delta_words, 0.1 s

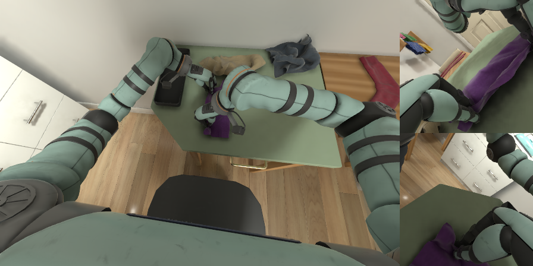R 8 426 183, 11 99 -2, -98 12 16, 0, tips 11 32 105, 17 40 105, 3 39 106. L 23 425 323, 34 94 -6, -93 34 16, 0, tips 14 -35 106, 19 -45 106, 3 -39 105. Base. Camera 1203, -4 94 33, 100 4 0

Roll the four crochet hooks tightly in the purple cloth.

R right 1 down 1 away 1 tipaway 0t503517494i500493497m501495497 L down 1 tipaway 0t500483495i498510497m500503498 B500500500
